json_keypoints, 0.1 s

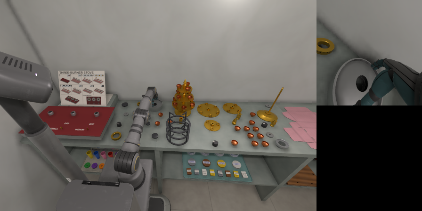R 727 -58 911, -2 1 -100, 99 -14 -2, 81, tips 13 -19 99, 17 97 99, 3 98 101. Base. Camera -296 -207 1678, 78 9 -61, 8 -100 -4
{"arm": {"points": [729.3, -58.4, 1030.7, 677.2, -50.9, 911.7, 776.9, -64.6, 909.7], "thumb": [12.9, -19.0, 98.7], "index": [17.5, 97.2, 99.2], "middle": [3.3, 97.9, 100.9]}, "base": [0.0, 0.0, 0.000]}

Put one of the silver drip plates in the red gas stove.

{"arm": {"points": [729.6, -58.0, 1023.1, 677.5, -50.5, 904.2, 777.1, -64.2, 902.2], "thumb": [12.8, -18.8, 98.1], "index": [17.4, 97.3, 99.1], "middle": [3.3, 98.1, 100.8]}, "base": [0.0, -0.2, -0.001]}
